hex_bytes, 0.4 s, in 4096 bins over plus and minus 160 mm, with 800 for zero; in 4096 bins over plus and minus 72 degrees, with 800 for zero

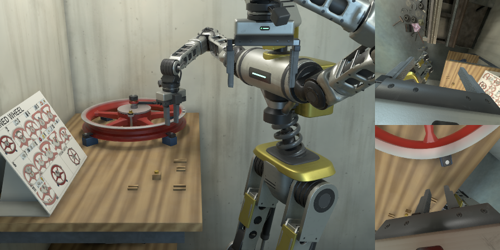R -66 491 1497, 0 100 0, 74 0 67, 33. L 146 183 812, 0 100 0, -100 0 7, 110. Base. Camera 616, 0 32 95, 100 1 0

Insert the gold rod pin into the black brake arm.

54242189F805808614B38800800800800800800000800800800
